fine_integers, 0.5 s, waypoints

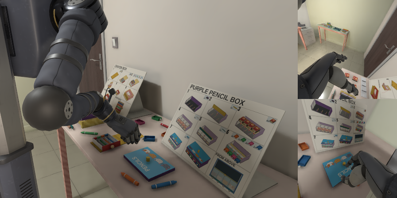R 188 -303 100, 34 1 -94, 7 -100 2, 18, tips 15 22 124, 16 66 125, 6 44 73, -9 40 65, -21 39 59. L 438 258 399, 74 7 -67, 9 -100 0, 96, tips 15 12 123, 21 -106 124, 4 -106 125, -13 -107 122, -28 -104 102. Base. Camera -479 -678 506, 87 39 -29, 41 -91 0
18771,-30286,10022,30884,1134,5444,1826,1486,2155,12412,1551,6611,12522,615,4351,7328,-948,3996,6513,-2131,3897,5883,43842,25820,39865,-28369,-1267,-12576,9600,1502,1197,12309,2112,-10564,12424,397,-10618,12530,-1257,-10691,12154,-2814,-10437,10222,0,0,0

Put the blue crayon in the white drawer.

14153,-41657,10403,29564,-7335,4697,1259,1500,2691,12361,1544,6316,12469,623,4341,7201,-995,4091,6343,-2149,3896,5774,43861,25816,39831,-28372,-1269,-12573,9600,1502,1195,12310,2112,-10562,12425,397,-10616,12531,-1257,-10692,12153,-2813,-10437,10223,22,0,3
